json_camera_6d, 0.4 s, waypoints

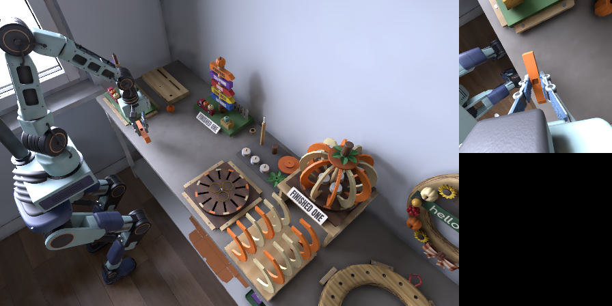R -391 -103 1352, 1 62 79, 85 -42 32, 21. Base. Camera 1053, -1 -62 -78
{"arm": {"position": [-0.391, -0.103, 1.352], "rotation": [-0.529, -0.664, 0.529, 0.849, -0.423, 0.318], "gripper": 0.021}, "base": [0.000, 0.000, 0.000]}

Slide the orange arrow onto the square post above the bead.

{"arm": {"position": [-0.461, -0.238, 1.304], "rotation": [-0.530, -0.663, 0.529, 0.848, -0.422, 0.321], "gripper": 0.009}, "base": [0.000, 0.000, 0.000]}
